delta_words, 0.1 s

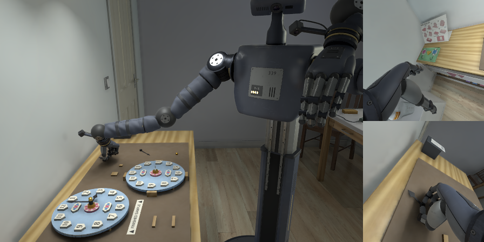R -392 588 1205, -8 100 1, 19 0 98, 3, tips 18 34 106, 19 59 108, 6 44 65, -10 42 57, -22 41 52. L 273 151 514, 0 100 0, 66 0 75, 96, tips 15 12 123, 21 -106 124, 4 -106 125, -12 -107 122, -28 -104 102. Base. Camera 607, -1 30 95, 100 2 0

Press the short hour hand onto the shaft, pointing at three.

R right 7 up 16 near 5 ccw 8 close 3t500502498i501496498m500500501r500500500l500500500 L right 0 B500500500
